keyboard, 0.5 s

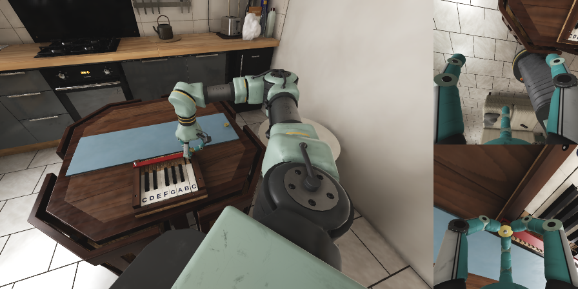R -100 487 475, -1 100 -1, -93 -1 -36, 18, tips 0 -18 131, 15 9 131, -14 9 131. L -490 213 81, 0 100 0, 56 0 83, 142, tips 0 82 147, 71 -41 147, -71 -41 147. Base. Head -56 43. Camera 1294, 0 68 73, 100 0 0

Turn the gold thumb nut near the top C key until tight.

R> e9 x16 thumb 0 -2 1 index 3 1 3 middle -3 2 3
